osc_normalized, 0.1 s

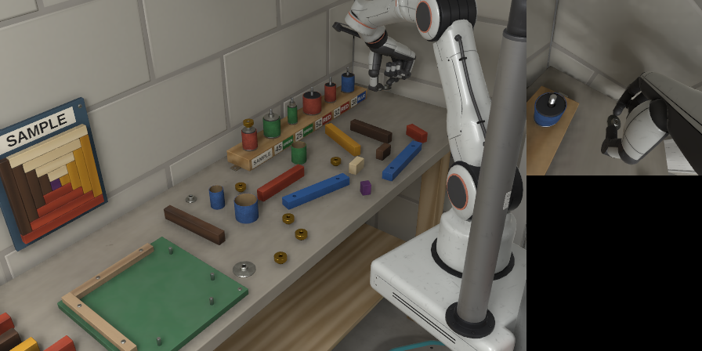R 661 -329 64, -1 0 -100, 9 -100 -1, 14, tips 25 41 155, 25 88 157, 9 64 89, -14 60 80, -31 59 72. Base. Camera -517 894 832, 71 -46 -54, -57 -82 -5

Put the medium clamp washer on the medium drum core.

[0.083, 0.031, 0.061, 0.001, 0.001, 0.125, 1.00, 0.000, 0.000, 0.000, 0.000, 0.000, 0.000, 0.000, 0.000, 0.000, 0.000, 0.000, 0.000, 0.000, 0.000, 0.000, 0.000, 0.000, 0.000]
